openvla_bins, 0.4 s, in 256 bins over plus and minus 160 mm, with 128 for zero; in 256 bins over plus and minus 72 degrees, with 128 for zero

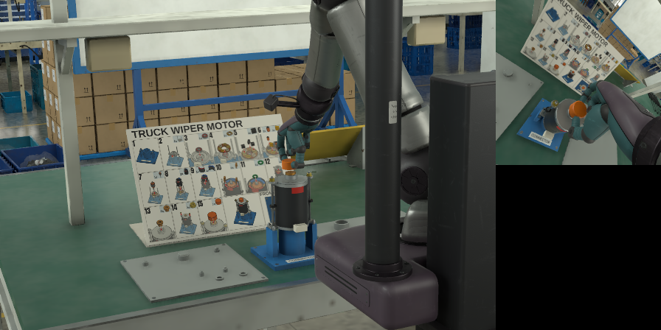R 96 6 1855, 1 97 25, -38 -23 90, 18, tips 17 24 106, 17 69 107, 7 45 63, -10 43 56, -22 42 51. Base. Camera 662, -3 -97 -24

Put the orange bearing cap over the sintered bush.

129 134 130 128 128 129 7 128 128 128 128 128 128 128 128 128 128 128 128 128 128 128 128 128 128
